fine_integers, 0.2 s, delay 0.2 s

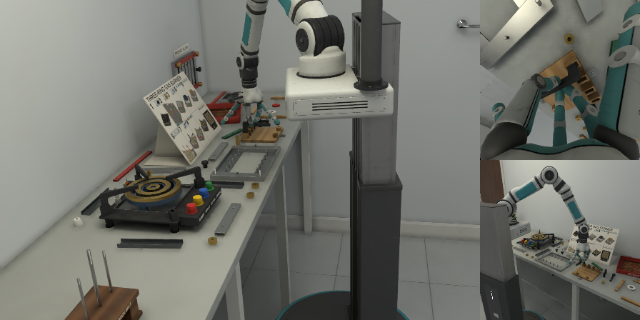R 315 -453 79, 0 0 -100, -17 -99 0, 7, tips 0 -12 147, 112 -37 129, 7 9 148, -7 9 147, -111 -36 131. Base. Camera 146 1563 735, 11 -92 -37, -99 -8 -8
31454,-45300,7924,31300,-2654,35,670,0,-1199,14713,11247,-3677,12949,669,873,14783,-688,867,14749,-11106,-3624,13085,0,0,0

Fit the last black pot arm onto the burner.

31531,-45268,9059,31298,-2653,37,0,0,862,13362,10333,-3369,13751,-540,-772,13490,311,-431,13596,-10220,-3364,13839,0,10,0
